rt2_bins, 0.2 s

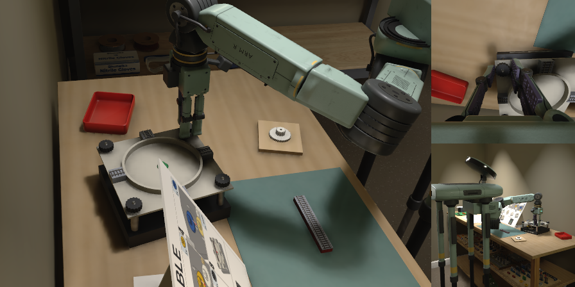R 695 9 106, 0 0 -100, -15 99 0, 33. Base. Camera 883 787 703, -24 -74 -63, -97 25 7

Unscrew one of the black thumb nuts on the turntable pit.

0 128 128 128 128 128 51 255 128 128 128
